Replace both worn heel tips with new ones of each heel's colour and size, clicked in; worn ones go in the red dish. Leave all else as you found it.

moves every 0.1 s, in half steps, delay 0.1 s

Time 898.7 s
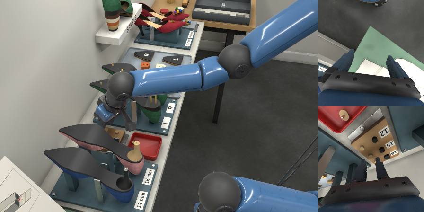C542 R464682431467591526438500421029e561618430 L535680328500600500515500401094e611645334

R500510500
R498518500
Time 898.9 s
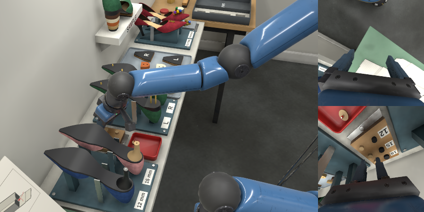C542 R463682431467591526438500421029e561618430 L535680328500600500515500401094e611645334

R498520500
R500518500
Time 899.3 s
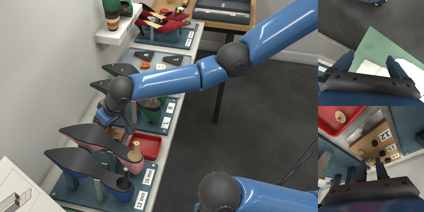C542 R463686431467591526438500421029e559617430 L535680328500600500515500401094e611645334

hold
R500500500500500500471
hold
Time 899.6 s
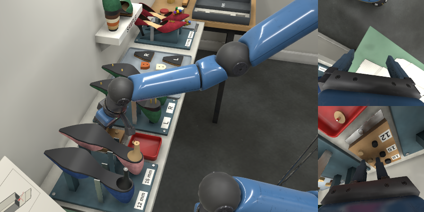C542 R463687431467591526438500421029e559616430 L535680328500600500515500401094e611645334

hold
hold
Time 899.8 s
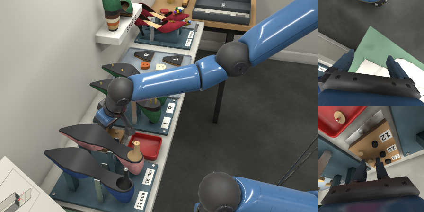C542 R463687431467591526438500421016e559616430 L535680328500600500515500401094e611645334

hold
hold
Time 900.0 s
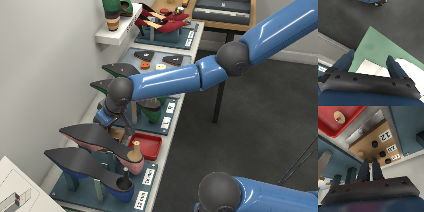C542 R463687431467591526438500421013e559616430 L535680328500600500515500401094e611645334

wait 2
R500478500
R502458500
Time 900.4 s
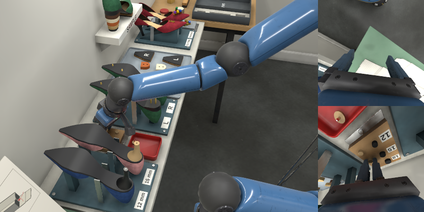C542 R463686431467591526438500421013e559616430 L535680328500600500515500401094e611645334

R509448494500498500500
R520444487500494500500
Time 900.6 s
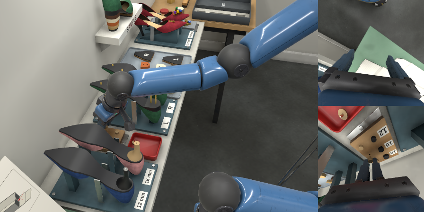C542 R463681431467591526438500421013e560618430 L535680328500600500515500401094e611645334

R537434476500488500500
R551426465500484500500
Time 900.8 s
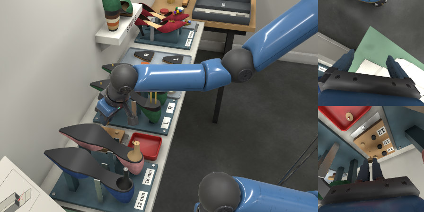C542 R468672428465591524442500418013e566624430 L535680328500600500515500401094e611645334

R558424460500482500500
R558426456502482498500
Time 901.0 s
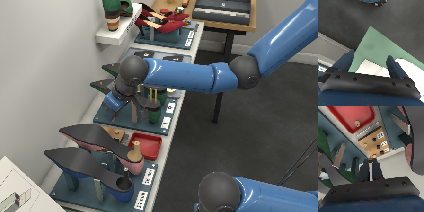C542 R474663423463590521448499414013e571629429 L535680328500600500515500401094e611645334

R556432444502480498500
R551442429500478498500
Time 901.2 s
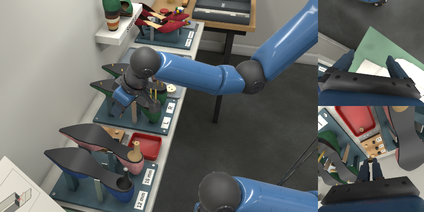C542 R480655417462590519455500411013e574631427 L535680328500600500515500401094e611645334

R545456416500476500500
R538468409500476500500
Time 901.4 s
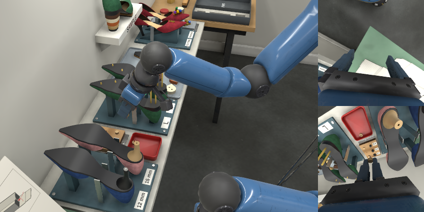C542 R486650408460590515463500407013e576632424 L535680328500600500515500401094e611645334

R532478412500476500500
R526488421500480498500
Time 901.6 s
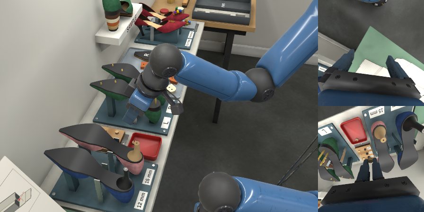C542 R489648401459590513470500405013e577632422 L535680328500600500515500401094e611645334

R517510445500488498500
R507526470500496500500
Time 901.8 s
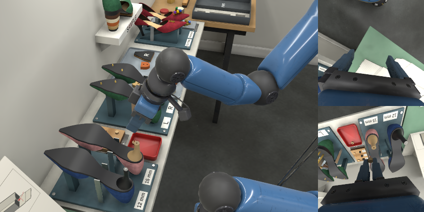C542 R492648392459591510477500403013e579632418 L535680328500600500515500401094e611645334

R502526488
R501514496
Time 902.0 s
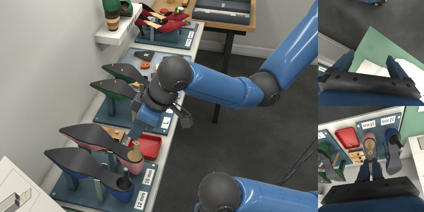C542 R492651390459591510477500403013e580633417 L535680328500600500515500401094e611645334

R500506500
hold
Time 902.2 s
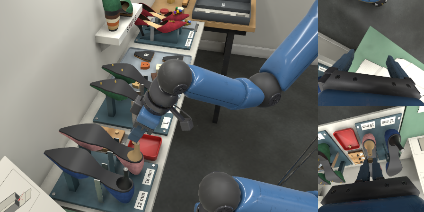C542 R492652390459591510477500403013e580633417 L535680328500600500515500401094e611645334

hold
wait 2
R500502500
